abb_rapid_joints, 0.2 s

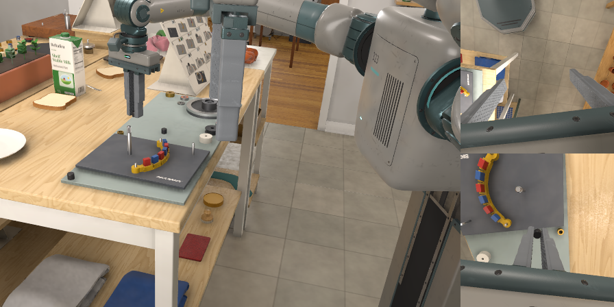R joints 97 52 -97 96 -86 87 -12, 629 -350 104, 1 0 -100, 83 -56 0, 14. L joints 133 48 -100 116 125 -98 67, 459 242 353, 0 0 -100, 0 100 0, 128. Torso joints 711. Base. Camera 514 784 565, -12 -88 -45, -99 9 7
T_ROB_R: MoveAbsJ [96.9,52.1,-97.3,96.0,-86.4,87.3,-12.1], vmax, fine, tool0;
T_ROB_R: g_MoveTo 14.4;
T_ROB_L: MoveAbsJ [132.5,48.3,-100.3,115.9,124.5,-97.5,67.5], vmax, fine, tool0;
T_ROB_L: g_MoveTo 128.0;
Set_torso [710.8];
Set_base [0.0,0.0,0.0];

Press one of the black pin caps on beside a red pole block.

T_ROB_R: MoveAbsJ [99.3,46.3,-97.2,99.1,-83.9,88.3,2.2], vmax, fine, tool0;
T_ROB_R: g_MoveTo 0.0;
